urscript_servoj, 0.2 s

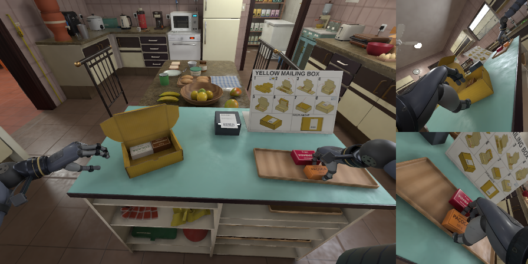R joints 101 117 -111 117 60 -51 27, 342 -575 40, -4 -8 -100, 95 -32 -2, 33, tips 15 13 124, 15 78 125, 6 43 74, -10 40 66, -21 39 59. L joints 38 37 -24 74 121 -70 -78, 595 176 91, 19 -68 -70, -15 69 -71, 45, tips 15 -17 125, 24 -77 125, 6 -77 126, -10 -41 66, -21 -39 60. Torso joints 655. Base. Head -19 40. Camera 131 -27 536, 73 -25 -64, -32 -95 0
servoj([1.7558, 2.0423, -1.9363, 2.0404, 1.0460, -0.8828, 0.4717]) # right
rq_move(167) # right
set_thumb([0.015, 0.013, 0.124]) # right
set_index([0.015, 0.078, 0.125]) # right
set_middle([0.006, 0.043, 0.074]) # right
set_ring([-0.010, 0.040, 0.066]) # right
set_little([-0.021, 0.039, 0.059]) # right
servoj([0.6581, 0.6375, -0.4110, 1.2860, 2.1139, -1.2152, -1.3600]) # left
rq_move(135) # left
set_thumb([0.015, -0.017, 0.125]) # left
set_index([0.024, -0.077, 0.125]) # left
set_middle([0.006, -0.077, 0.126]) # left
set_ring([-0.010, -0.041, 0.066]) # left
set_little([-0.021, -0.039, 0.060]) # left
set_torso([0.655])
set_base([0.000, 0.000, 0.0000])
set_head([-0.3260, 0.6956])

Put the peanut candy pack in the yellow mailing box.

servoj([1.7562, 2.0382, -1.9377, 2.0404, 1.0427, -0.8832, 0.4769]) # right
rq_move(182) # right
set_thumb([0.015, 0.017, 0.124]) # right
set_index([0.015, 0.073, 0.125]) # right
set_ring([-0.010, 0.041, 0.066]) # right
set_little([-0.021, 0.040, 0.059]) # right
rq_move(136) # left
set_ring([-0.010, -0.040, 0.065]) # left
set_little([-0.021, -0.039, 0.059]) # left
set_base([0.000, 0.000, 0.0004])
